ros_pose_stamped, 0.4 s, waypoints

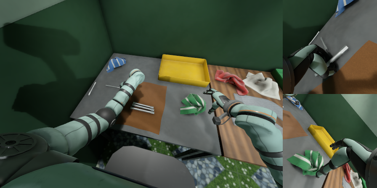R 449 -221 942, 29 7 -96, 93 23 29, 81, tips 13 -10 103, 18 89 104, 3 90 105. L 541 258 778, 0 0 -100, 2 -100 0, 4, tips 15 -26 90, 15 -49 91, 5 -36 58. Base. Head 14 49. Camera 121 18 1382, 56 16 -81, 25 -97 -3
right_pose: {position: {x: 0.4493, y: -0.2211, z: 0.9423}, orientation: {x: 0.607, y: 0.780, z: 0.118, w: 0.091}}
right_gripper: {position: 0.0806}
right_thumb: {thumb_x: 0.0128, thumb_y: -0.0104, thumb_z: 0.1033}
right_index: {index_x: 0.0178, index_y: 0.0890, index_z: 0.1043}
right_middle: {middle_x: 0.0034, middle_y: 0.0897, middle_z: 0.1053}
left_pose: {position: {x: 0.5407, y: 0.2578, z: 0.7780}, orientation: {x: -1.000, y: -0.012, z: -0.001, w: 0.001}}
left_gripper: {position: 0.0040}
left_thumb: {thumb_x: 0.0147, thumb_y: -0.0261, thumb_z: 0.0900}
left_index: {index_x: 0.0153, index_y: -0.0488, index_z: 0.0908}
left_middle: {middle_x: 0.0051, middle_y: -0.0364, middle_z: 0.0576}
base: {forward: 0.0000, left: 0.0000, turn_left: 0.000}
head: {pan: 0.250, tilt: 0.848}

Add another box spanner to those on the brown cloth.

right_pose: {position: {x: 0.4494, y: -0.2212, z: 0.9422}, orientation: {x: 0.607, y: 0.780, z: 0.118, w: 0.091}}
right_thumb: {thumb_x: 0.0126, thumb_y: -0.0103, thumb_z: 0.1033}
right_middle: {middle_x: 0.0034, middle_y: 0.0896, middle_z: 0.1053}
left_pose: {position: {x: 0.5406, y: 0.2576, z: 0.7817}, orientation: {x: -1.000, y: -0.012, z: -0.001, w: 0.001}}
left_gripper: {position: 0.0004}
left_thumb: {thumb_x: 0.0151, thumb_y: -0.0291, thumb_z: 0.0889}
left_index: {index_x: 0.0156, index_y: -0.0465, index_z: 0.0899}
left_middle: {middle_x: 0.0052, middle_y: -0.0369, middle_z: 0.0549}
base: {forward: 0.0000, left: 0.0003, turn_left: 0.000}
head: {pan: 0.248, tilt: 0.848}
